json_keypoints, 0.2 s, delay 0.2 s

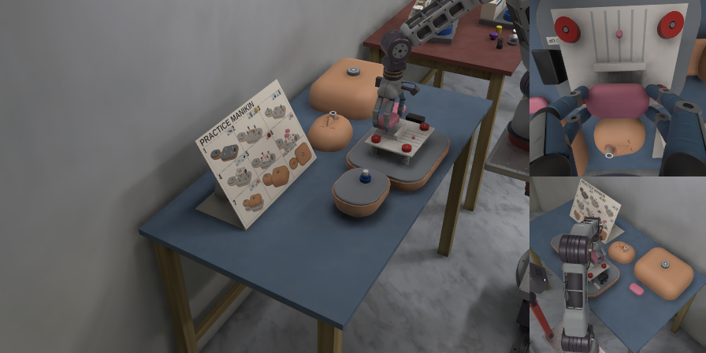R 708 347 145, 1 0 -100, 3 100 0, 80, tips 19 -48 147, 18 47 147, -18 49 147, -18 -49 147. Base. Camera 129 1859 1108, 47 -65 -60, -83 -55 -5
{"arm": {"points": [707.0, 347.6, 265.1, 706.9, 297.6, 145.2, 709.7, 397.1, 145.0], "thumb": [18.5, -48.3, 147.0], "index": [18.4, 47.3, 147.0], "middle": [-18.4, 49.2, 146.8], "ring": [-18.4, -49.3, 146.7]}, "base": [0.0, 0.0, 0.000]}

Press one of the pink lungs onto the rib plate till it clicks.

{"arm": {"points": [705.7, 353.3, 261.8, 705.0, 310.5, 141.9, 706.0, 395.5, 141.7], "thumb": [18.3, -38.8, 146.8], "index": [18.4, 32.5, 145.9], "middle": [-18.4, 33.2, 145.9], "ring": [-18.4, -30.7, 145.5]}}
